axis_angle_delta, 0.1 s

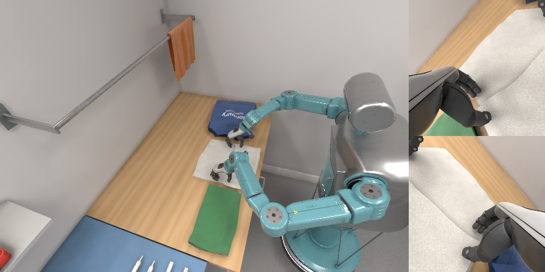R 617 -130 806, -13 -2 -99, 99 8 -13, 44, tips 15 17 125, 21 76 126, 4 76 125. L 627 117 807, -13 1 -99, -99 9 13, 44, tips 15 -17 124, 21 -76 126, 4 -76 125. Base. Camera 458 728 1730, 27 -67 -69, -94 -33 -6

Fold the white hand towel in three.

right position: 0.5 0.0 0.1; rotation: 0.24 -0.96 0.12 2.1; gripper: 4.4; thumb: 0.0 0.0 0.0; index: 0.0 0.0 0.0; middle: 0.0 0.1 0.0
left position: 0.6 0.0 0.1; rotation: -0.08 -1.00 0.00 2.3; gripper: 4.4; thumb: 0.0 0.0 0.0; index: 0.0 0.0 -0.1; middle: 0.0 0.0 0.0
base: 0.0 0.0 0.0
